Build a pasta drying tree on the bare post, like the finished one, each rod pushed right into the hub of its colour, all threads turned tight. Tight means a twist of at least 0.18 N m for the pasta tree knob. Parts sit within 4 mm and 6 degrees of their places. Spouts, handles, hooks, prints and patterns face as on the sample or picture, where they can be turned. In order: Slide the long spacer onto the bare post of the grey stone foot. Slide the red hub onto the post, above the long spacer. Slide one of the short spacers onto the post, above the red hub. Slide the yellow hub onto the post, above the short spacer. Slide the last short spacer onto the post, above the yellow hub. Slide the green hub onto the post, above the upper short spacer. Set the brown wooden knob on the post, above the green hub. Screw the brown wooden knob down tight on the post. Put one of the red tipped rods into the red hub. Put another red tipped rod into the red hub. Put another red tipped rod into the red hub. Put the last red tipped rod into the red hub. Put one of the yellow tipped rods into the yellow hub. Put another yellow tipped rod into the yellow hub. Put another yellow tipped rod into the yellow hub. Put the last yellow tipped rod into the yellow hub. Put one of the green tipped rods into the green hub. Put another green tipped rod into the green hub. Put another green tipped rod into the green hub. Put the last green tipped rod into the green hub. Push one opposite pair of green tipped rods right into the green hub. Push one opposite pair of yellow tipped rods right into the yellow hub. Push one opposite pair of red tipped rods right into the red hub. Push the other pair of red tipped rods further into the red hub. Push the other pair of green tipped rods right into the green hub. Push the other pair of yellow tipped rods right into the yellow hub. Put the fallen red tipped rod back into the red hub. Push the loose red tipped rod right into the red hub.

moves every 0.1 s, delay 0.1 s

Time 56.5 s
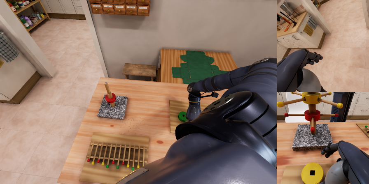C553 R593674321547584474452500412078t515500625i524593626m507593626r490540566l479539560e604569323 L356566271500600500558500418096t515512623i521394624m504394625r487393622l472396602e371566187 E465553

R508510497
R501505499
hold
R500500500
hold
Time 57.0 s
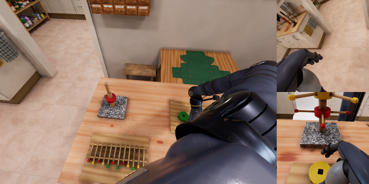C553 R597677319549584477458500409078t515500625i524593626m507593626r490540566l479539560e603571323 L356566271500600500558500418096t515512623i521394624m504394625r487393622l472396602e371566187 E465553

R500501500
R500505500
R500509500
R499514500499500500500e492512504
R499518500
